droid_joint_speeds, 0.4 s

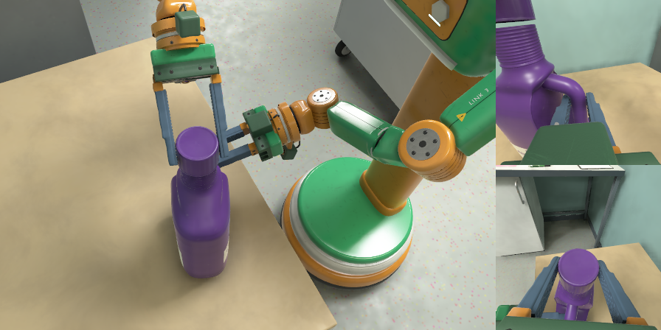R joints 96 13 -116 48 -15 45 -73, 518 51 312, 21 79 -58, 97 -26 -1, 57. L joints 48 8 -101 78 148 70 -72, 494 -16 178, 96 -13 -25, -14 -99 0, 24. Torso joints 715. Camera 639 364 834, -28 -44 -85, -89 46 6

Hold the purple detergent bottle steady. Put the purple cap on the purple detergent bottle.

[-0.05, -0.02, 0.01, -0.03, 0.00, -0.01, -0.03, 0.41, 0.00, 0.00, 0.00, 0.00, 0.00, 0.00, 0.00, 1.00, 0.000]
